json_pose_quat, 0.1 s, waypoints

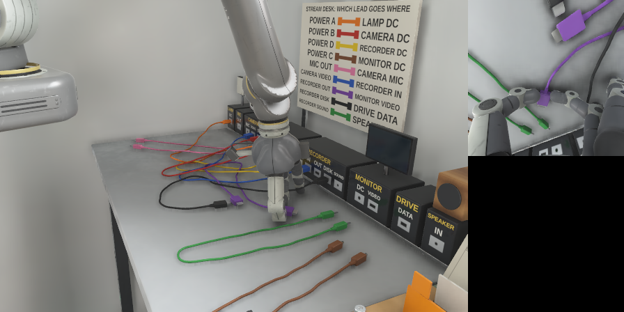R 475 -308 864, 11 -7 -99, 80 59 5, 16, tips 0 -22 157, 30 115 165, 0 17 159, -30 107 171. Base. Camera -112 -824 1267, 62 71 -34, 75 -66 0
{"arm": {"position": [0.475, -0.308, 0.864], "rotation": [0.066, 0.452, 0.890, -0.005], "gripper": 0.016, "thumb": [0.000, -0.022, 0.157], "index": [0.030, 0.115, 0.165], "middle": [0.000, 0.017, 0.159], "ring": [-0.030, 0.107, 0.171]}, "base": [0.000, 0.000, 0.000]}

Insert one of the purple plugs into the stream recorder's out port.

{"arm": {"position": [0.474, -0.309, 0.863], "rotation": [0.063, 0.452, 0.890, -0.011], "gripper": 0.002, "thumb": [0.000, -0.012, 0.153], "index": [0.030, 0.108, 0.169], "middle": [0.000, 0.002, 0.151], "ring": [-0.030, 0.104, 0.172]}, "base": [-0.001, 0.000, 0.000]}
